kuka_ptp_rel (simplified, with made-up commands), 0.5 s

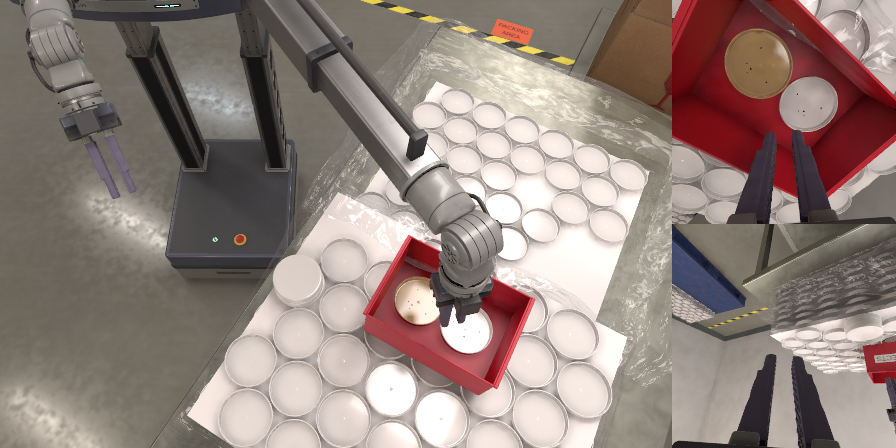R joints -24 6 6 0 -41 0, 592 72 1301, 69 31 -66, -41 91 0, 16. L joints 32 215 218 0 -81 -19, 791 629 1221, 13 8 -99, -22 97 5, 16. Torso joints 968. Camera 1025 446 2030, -45 -1 -89, -1 100 -1

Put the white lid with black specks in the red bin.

R: GRIP(17.0)
L: PTP_REL {A1 0.00, A2 -43.8, A3 -43.8, A4 -0.05, A5 18.07, A6 0.01}
